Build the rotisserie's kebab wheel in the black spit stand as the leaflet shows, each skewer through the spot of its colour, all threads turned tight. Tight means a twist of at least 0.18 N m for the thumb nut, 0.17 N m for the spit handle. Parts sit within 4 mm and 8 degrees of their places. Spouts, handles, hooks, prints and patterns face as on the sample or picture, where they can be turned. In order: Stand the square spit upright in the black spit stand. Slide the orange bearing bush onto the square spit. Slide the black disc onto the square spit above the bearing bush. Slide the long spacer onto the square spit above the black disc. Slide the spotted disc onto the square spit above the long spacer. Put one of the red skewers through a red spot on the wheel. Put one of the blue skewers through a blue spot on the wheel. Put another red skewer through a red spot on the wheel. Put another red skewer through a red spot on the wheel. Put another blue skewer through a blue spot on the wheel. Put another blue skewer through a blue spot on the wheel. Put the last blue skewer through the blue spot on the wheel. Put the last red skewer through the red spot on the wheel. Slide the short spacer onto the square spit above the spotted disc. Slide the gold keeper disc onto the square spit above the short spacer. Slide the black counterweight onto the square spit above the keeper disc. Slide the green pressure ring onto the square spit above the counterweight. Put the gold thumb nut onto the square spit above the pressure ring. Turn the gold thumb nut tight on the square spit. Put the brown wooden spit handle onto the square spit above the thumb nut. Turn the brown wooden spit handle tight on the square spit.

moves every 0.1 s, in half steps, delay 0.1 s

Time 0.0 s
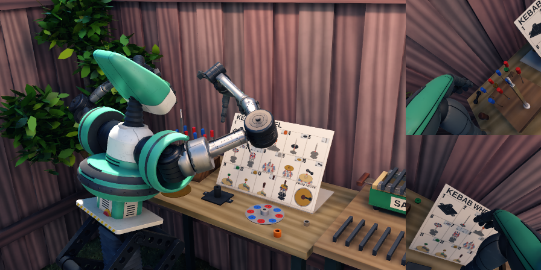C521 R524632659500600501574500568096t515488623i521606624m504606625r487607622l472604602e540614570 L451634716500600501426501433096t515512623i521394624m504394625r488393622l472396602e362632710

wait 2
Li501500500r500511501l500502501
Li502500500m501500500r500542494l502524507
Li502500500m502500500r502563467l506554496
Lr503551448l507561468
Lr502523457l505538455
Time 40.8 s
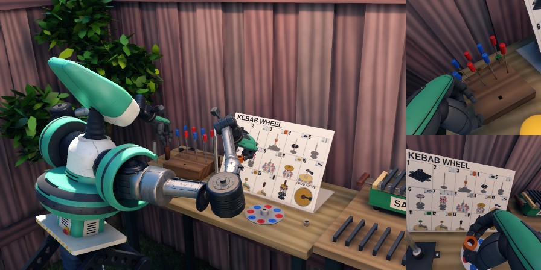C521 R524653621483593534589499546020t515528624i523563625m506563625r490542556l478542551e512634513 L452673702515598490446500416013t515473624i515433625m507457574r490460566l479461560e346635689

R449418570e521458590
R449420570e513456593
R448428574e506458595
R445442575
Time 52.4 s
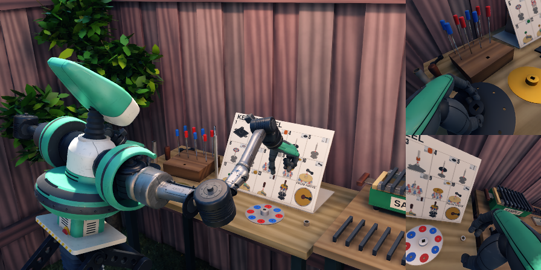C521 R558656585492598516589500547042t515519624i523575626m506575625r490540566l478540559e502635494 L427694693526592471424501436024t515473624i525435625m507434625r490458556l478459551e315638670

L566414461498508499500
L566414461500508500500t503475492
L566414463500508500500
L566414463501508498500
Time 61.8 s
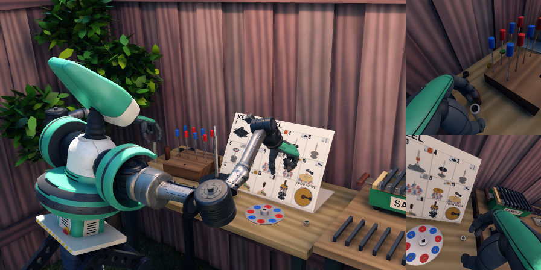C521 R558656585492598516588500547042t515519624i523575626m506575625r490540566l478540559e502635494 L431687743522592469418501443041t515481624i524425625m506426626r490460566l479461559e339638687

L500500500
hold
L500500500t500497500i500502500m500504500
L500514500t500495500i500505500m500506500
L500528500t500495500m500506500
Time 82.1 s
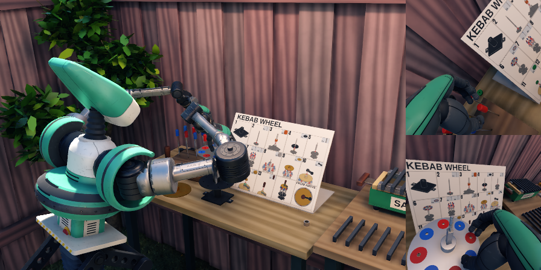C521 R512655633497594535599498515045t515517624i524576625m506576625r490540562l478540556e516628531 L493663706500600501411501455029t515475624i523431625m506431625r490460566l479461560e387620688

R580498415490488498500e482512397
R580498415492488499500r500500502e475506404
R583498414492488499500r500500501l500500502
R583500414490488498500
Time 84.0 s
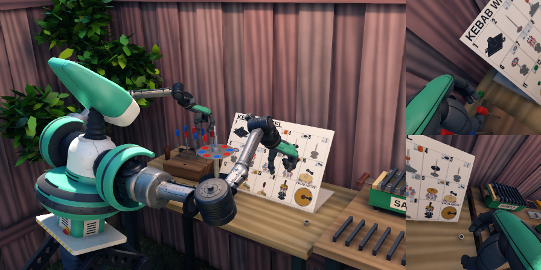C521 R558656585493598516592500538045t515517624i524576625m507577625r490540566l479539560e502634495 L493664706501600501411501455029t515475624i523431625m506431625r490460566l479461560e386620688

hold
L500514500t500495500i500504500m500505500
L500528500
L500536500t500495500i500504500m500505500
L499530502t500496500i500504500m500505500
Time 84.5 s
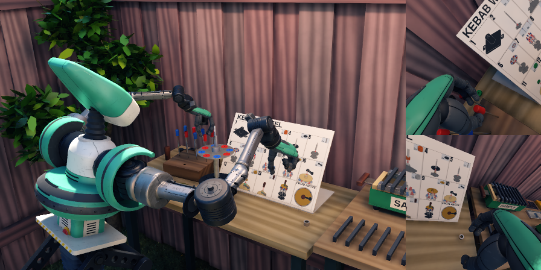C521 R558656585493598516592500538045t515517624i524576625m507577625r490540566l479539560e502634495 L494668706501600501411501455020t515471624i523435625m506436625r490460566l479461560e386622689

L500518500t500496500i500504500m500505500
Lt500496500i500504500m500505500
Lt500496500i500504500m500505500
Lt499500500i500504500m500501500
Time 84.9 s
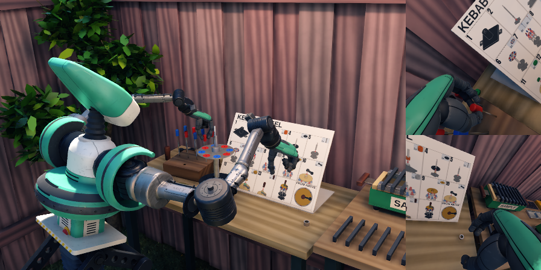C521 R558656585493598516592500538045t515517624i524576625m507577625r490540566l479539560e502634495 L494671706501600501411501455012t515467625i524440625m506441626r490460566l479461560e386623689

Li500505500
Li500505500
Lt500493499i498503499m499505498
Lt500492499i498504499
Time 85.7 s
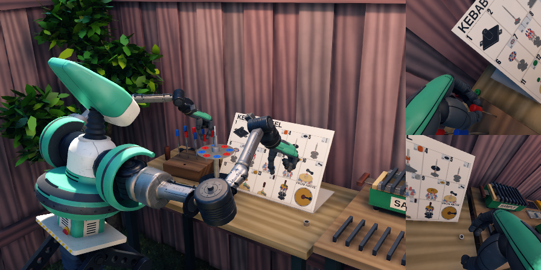C521 R558656585493598516592500538045t515517624i524576625m507577625r490540566l479539560e502634495 L494671706501600501411501455008t514466625i522444625m505441626r490460566l479461560e386623689

hold
hold
hold
hold
L498476499499500502500
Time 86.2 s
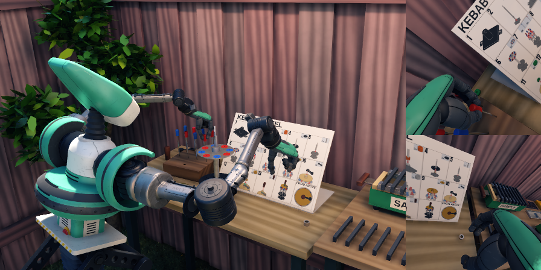C521 R558656585493598516592500538045t515517624i524576625m507577625r490540566l479539560e502634495 L494671706501600501411501455008t514465625i522444625m505441626r490460566l479461560e386623689

L498452499e502480494
L500434500e501472492
L501430496e504472491
L506428483500502500500e509474488
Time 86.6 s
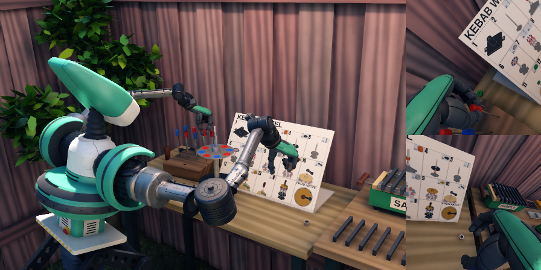C521 R558656585493598516592500538045t515517624i524576625m507577625r490540566l479539560e502634495 L494661706500600501411501455008t514465625i522444625m505441626r490460566l479461560e387618688

L513426466500506500500e518474488
L521430446500510500500e524472483
R500500500 L529430432498510499500e529470479
L532432422497512501500e532468474
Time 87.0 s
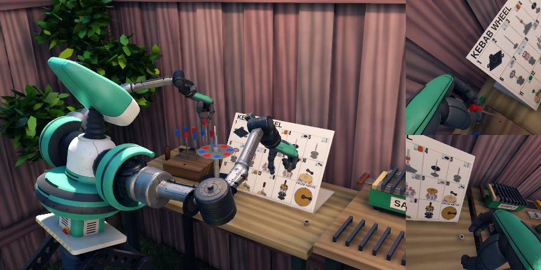C521 R558656585493598516592500538045t515517624i524576625m507577625r490540566l479539560e502634495 L497646698500600501409501459008t514465625i522444625m505441626r490460566l479461560e392612684

L530430422499512502500
L530434424500512500500
L530432424498512499500
L530434422498512499500
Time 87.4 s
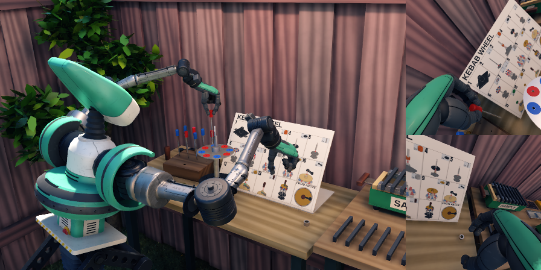C521 R558656585493598516592500538045t515517624i524576625m507577625r490540566l479539560e502634495 L503632682500600500406500467008t514465625i522444625m505441626r490460566l479461560e399606678

L532440418500512500500
L535448415500512500500e542472452
L534458417498512499500e540474451
L525478437498510499500
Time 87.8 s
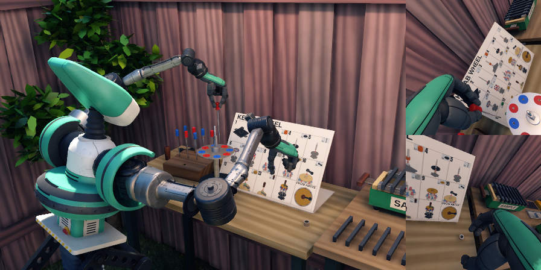C521 R558656585493598516592500538045t515517624i524576625m507577625r490540566l479539560e502634495 L510621665500600499403500475008t514465625i522444625m505441626r490460566l479461560e408600668

L515494461500506500500
L506500483
hold
hold
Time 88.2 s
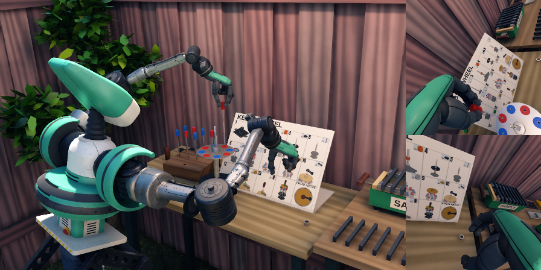C521 R558656585494598516592500538045t515517624i524576625m507577625r490540566l479539560e502634495 L513619658500600499402499479008t514465625i522444625m505441626r490460566l479461560e411600666

hold
L501502498499500502500
L503502497499500504500
L503502499
L500502500
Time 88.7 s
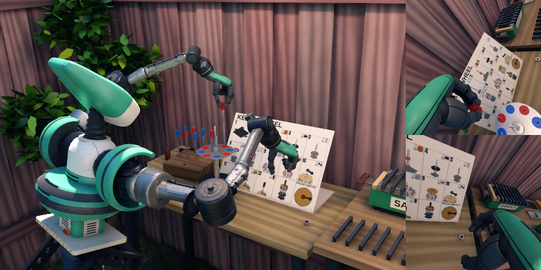C521 R558656585493598516592500538045t515517624i524576625m507577625r490540566l479539560e502634495 L514619657498600499402498479008t514465625i522444625m505441626r490460566l479461560e412600665

L498510499
L498514499
L500512500
hold
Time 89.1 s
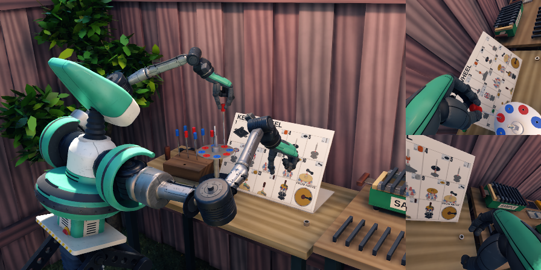C521 R558656585493598516592500538045t515517624i524576625m507577625r490540566l479539560e502634495 L513622657498600499402498479008t514465625i522444625m505441626r490460566l479461560e412601666

hold
hold
L498520499
L500546500
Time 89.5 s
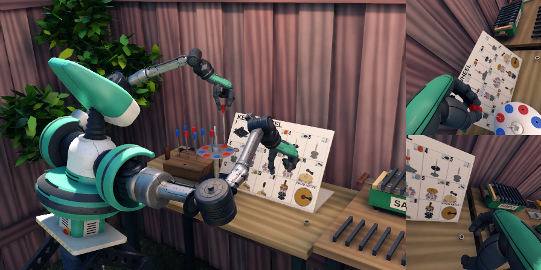C521 R558656585493598516592500538045t515517624i524576625m507577625r490540566l479539560e502634495 L514622657498600499402498479008t514465625i522444625m505441626r490460566l479461560e411601667

L499572502
L499586502e487524527
L499592502
L499588497
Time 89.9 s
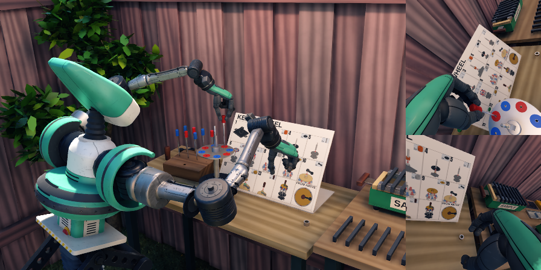C521 R558656585493598516592500538045t515517624i524576625m507577625r490540566l479539560e502634495 L514638657498600499402498479008t514465625i522444625m505441626r490460566l479461560e409607672

L499570497
L500550500
L500530500
L498518499
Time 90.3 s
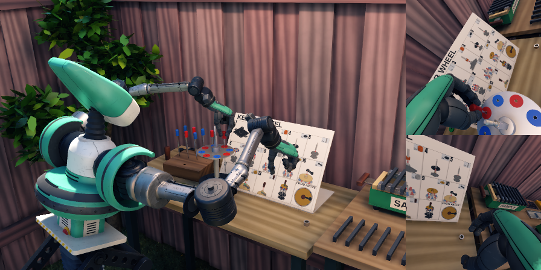C521 R558656585493598516592500538045t515517624i524576625m507577625r490540566l479539560e502634495 L514651657498600498402498479008t514465625i522444625m505441626r490460566l479461560e409611675

L498514499
L500514500
L500510500
hold
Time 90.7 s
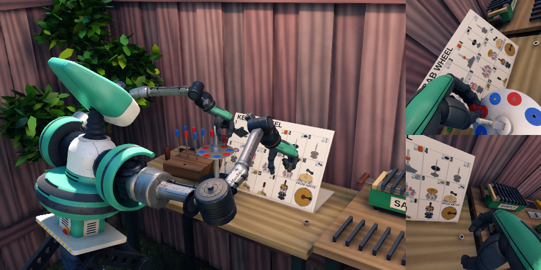C521 R558656585493598516592500538045t515517624i524576625m507577625r490540566l479539560e502634495 L514655657498600498402498479008t514465625i522444625m505441626r490460566l479461560e409613676

hold
hold
L500514500502500501500e501498498
L500528500e500500500
L500524500e501506503
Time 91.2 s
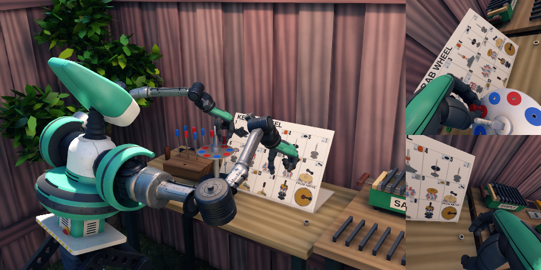C521 R558656585493598516592500538045t515517624i524576625m507577625r490540566l479539560e502634495 L513657657498600499402497479008t514465625i522444625m505441626r490460566l479461560e409613676

hold
hold
hold
Lt501492498i499503499m500503499
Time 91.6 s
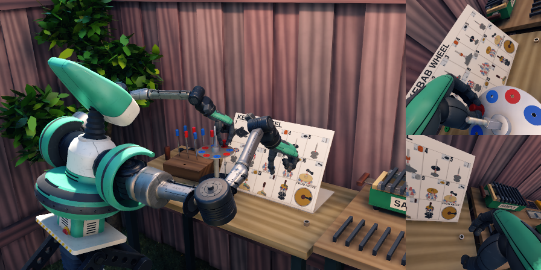C521 R558656585493598516592500538045t515517624i524576625m507577625r490540566l479539560e502634495 L514659657498600499402498479008t514465625i522444625m505441626r490460566l479461560e409613676

L498498499t500497500i500501500m500501500
Lt500501500i500499500m500499500
L500494500t500501500i500499500m500499500
L500474500t500502499i500498499m500498499
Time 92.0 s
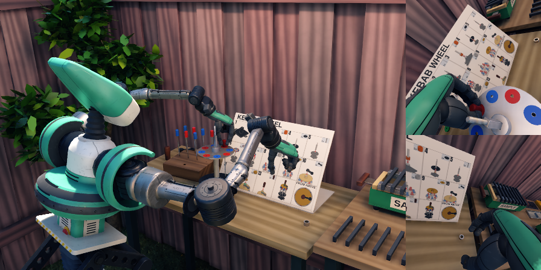C521 R558656585493598516592500538045t515517624i524576625m507577625r490540566l479539560e502634495 L513659657498600499402498479010t514467626i522443626m505440626r490460566l479461560e409613676

L499452502t500502500i500498500m500498500
L491442512t500506500i500494500m500494500
L482448530500498500500t501509499i501489500m500490500
L466472560500496500500t501507499i501491500m501493499e462490520
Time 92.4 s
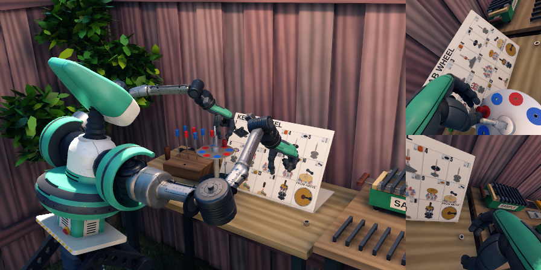C521 R558656585493598516592500538045t515517624i524576625m507577625r490540566l479539560e502634495 L512650659498600499402498479019t514471625i522439625m505435626r490460566l479461560e407610676

L453498587501494498500m501497499
L445520599501494498500i501498500
L445528599500494500500
L445528597500494500500e441518531
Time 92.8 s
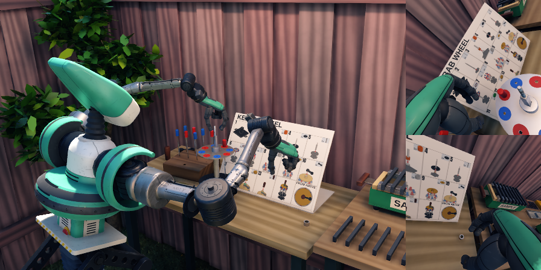C521 R558656585493598516592500538045t515517624i524576625m507577625r490540566l479539560e502634495 L503650676499600499403499475030t515476624i523431625m506430625r490460566l479461560e395613683

L445528597501494498500t500499500
L445528597501494498500
L445530599502494501500
L445528597503492499500
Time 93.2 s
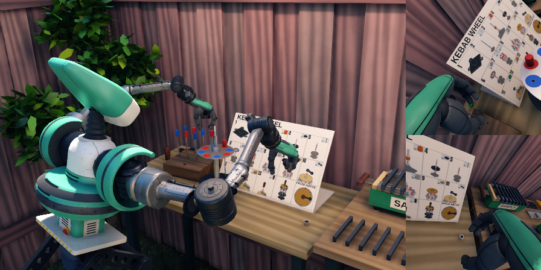C521 R558656585493598516592500538045t515517624i524576625m507577625r490540566l479539560e502634495 L492656696500600499404500471030t515475624i524431625m506430625r490460566l479461560e383618689

L450528590e454520512
L462530565500496500500e469514507
L479530537500496500500
L492520514
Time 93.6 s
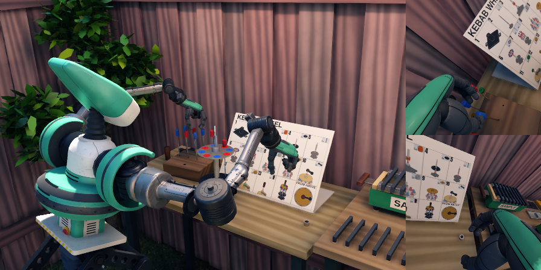C521 R558655585494598516592500538045t515517624i524576625m507577625r490540566l479539560e502634495 L483662713500600500406500467030t515475624i524431625m506430625r490460566l479461560e377622691

hold
hold
hold
hold
L500514500t500497500i500503500m500502500
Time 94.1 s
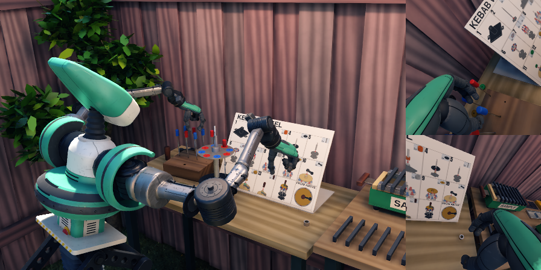C521 R558656585493598516592500538045t515517624i524576625m507577625r490540566l479539560e502634495 L482664714501600500406501466030t515475624i524431625m506430625r490460566l479461560e376622691

L500528500t500495500i500505500m500504500
L498534499t500495500i500505500m500504500
L498530499t500495500i500505500m500504500
L499518502t500496500i500505500m500504500
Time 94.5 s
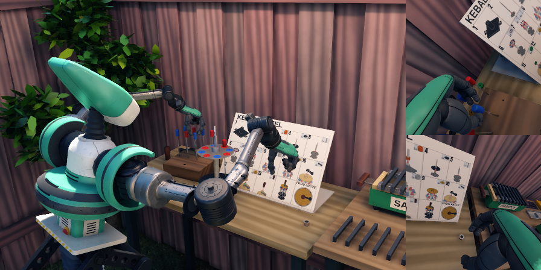C521 R558656585493598516592500538045t515517624i524576625m507577625r490540566l479539560e502634495 L482670714501600500406501466019t515470624i524436625m506435625r490460566l479461560e376625691

Lt500496500i500505500m500504500
Lt500496500i500505500m500504500
Lt500496500i500505500m500504500
Lt500495500i500505500m500504500
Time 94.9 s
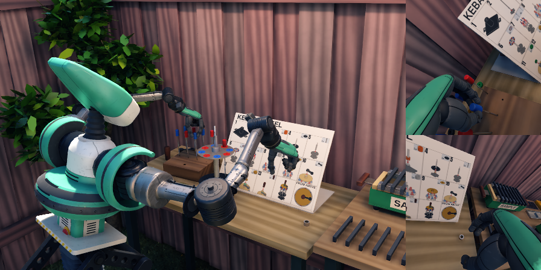C521 R558656585493598516592500538045t515517624i524576625m507577625r490540566l479539560e502634495 L482671714501600500406501466010t515466625i524442626m506439625r490460566l479461560e376625691

Lt500500499m500499500
Lt501489497i498506498m499504499
Lt501488497m499504500
Lt501489497m499503500
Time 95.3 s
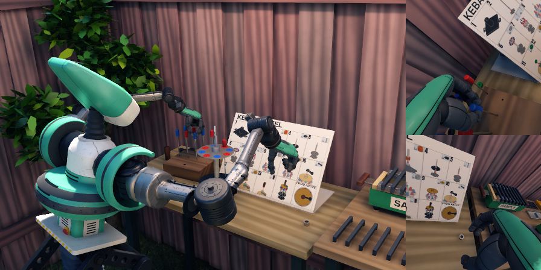C521 R558656585493598516592500538045t515517624i524576625m507577625r490540566l479539560e502634495 L482671714501600500406501466007t515464625i523444626m505440626r490460566l479461560e376625691

Lm500503499
hold
hold
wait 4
L499472497
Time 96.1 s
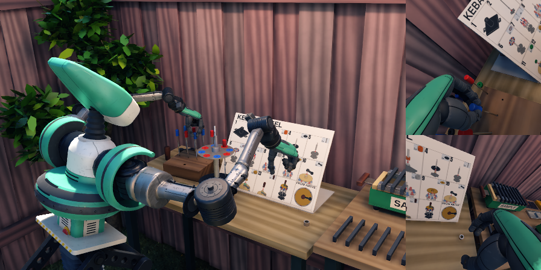C521 R558656585493598516592500538045t515517624i524576625m507577625r490540566l479539560e502634495 L482671714501600500406501466007t515464624i523444626m505440626r490460566l479461560e376625691

L499446497
L501424498e505470493
L504420495e512468492
L525420480500498500500e530466488
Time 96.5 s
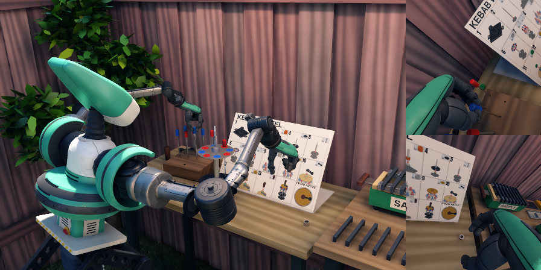C521 R558656585493598516592500538045t515517624i524576625m507577625r490540566l479539560e502634495 L482660714501600500406501466007t515464624i523444626m505440626r490460566l479461560e377620690

L547422460500494500500e552464482
L563426447501492503500e565458471
L570426441502490501500e576456465
L573428438500490500500e579460458
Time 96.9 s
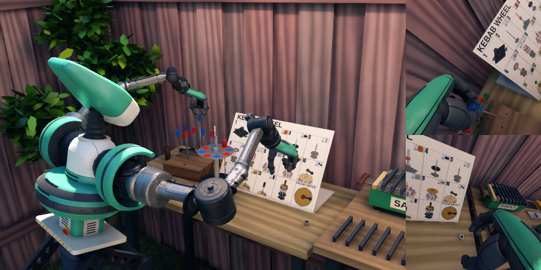C521 R558656585493598516592500538045t515517624i524576625m507577625r490540566l479539560e502634495 L492644706500600501407500462007t515464624i523444626m505440626r490460566l479461560e390612685

L572428436500490500500e582460448
L569434428500490500500e578464442
L563438419500490500500e569466437
L552446409502490501500
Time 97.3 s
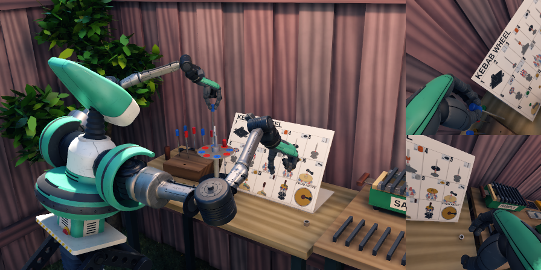C521 R558656585494598516592500538045t515517624i524576625m507577625r490540566l479539560e502634495 L507630692500600500410500455007t515464624i523444626m505440626r490460566l479461560e406604673

L543454401502490501500
L531464392500490500500
L522470386500490500500
L517478384500490500500e525472445
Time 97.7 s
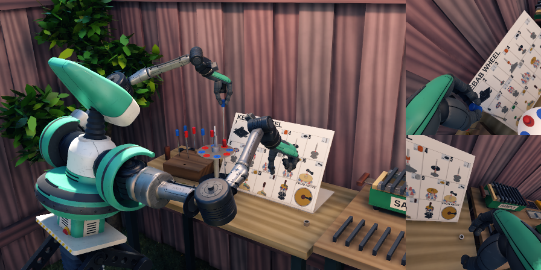C521 R558656585493598516592500538045t515517624i524576625m507577625r490540566l479539560e502634495 L515621671499600501414499449007t515464624i523444626m505440626r490460566l479461560e415599662

L513482389500490500500e523474447
L510494414500492500500e518482458
L505502444
L501506475500498500500
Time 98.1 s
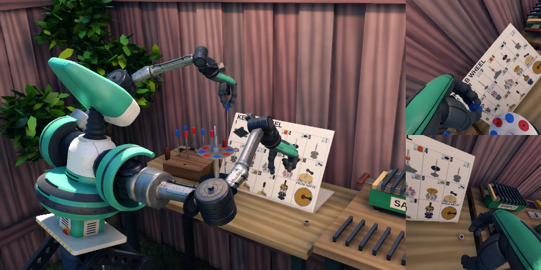C521 R558656585493598516592500538045t515517624i524576625m507577625r490540566l479539560e502634495 L518618650499600501417500444007t515464624i523444626m505440626r490460566l479461560e418595653

L500502494
hold
hold
hold
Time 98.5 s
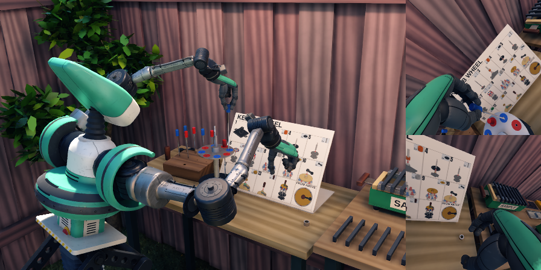C521 R558656585493598516592500538045t515517624i524576625m507577625r490540566l479539560e502634495 L518619648499600501418500443007t515464624i523444626m505440626r490460566l479461560e418595652

L499500497505500498500
L500502496510500495500
hold
L498502499504500500500
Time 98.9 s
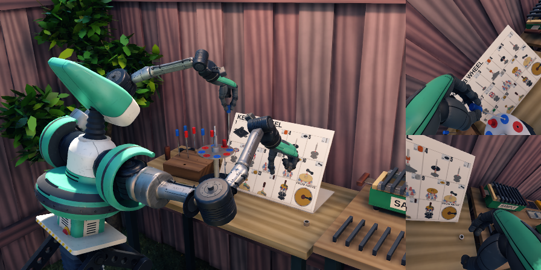C521 R558656585493598516592500538045t515517624i524576625m507577625r490540566l479539560e502634495 L518620648501600506418504443007t515464624i523444626m505440626r490460566l479461560e418594653

L497508501
L498514499
L500512500
hold
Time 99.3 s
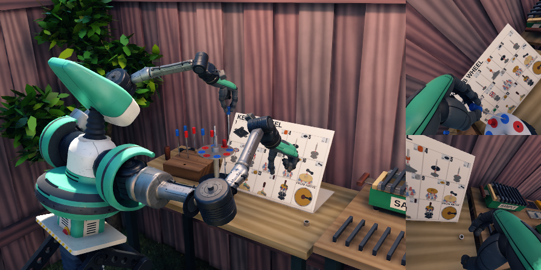C521 R558656585493598516592500538045t515517624i524576625m507577625r490540566l479539560e502634495 L518622648501600506418504443007t515464624i523444626m505440626r490460566l479461560e417595654

hold
hold
L498522499
L498546499
L499572502
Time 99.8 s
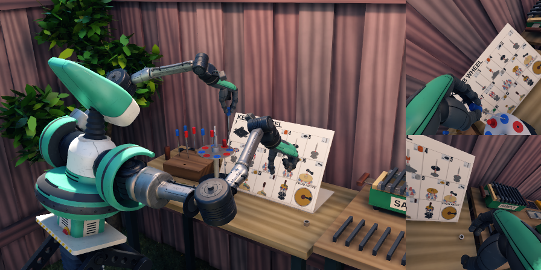C521 R558656585493598516592500538045t515517624i524576625m507577625r490540566l479539560e502634495 L518625648501600506418504443007t515464624i523444626m505440626r490460566l479461560e417596656

L499584502e497518525
L500592500e498520523
L498586499e501520520
L498570499e502520516
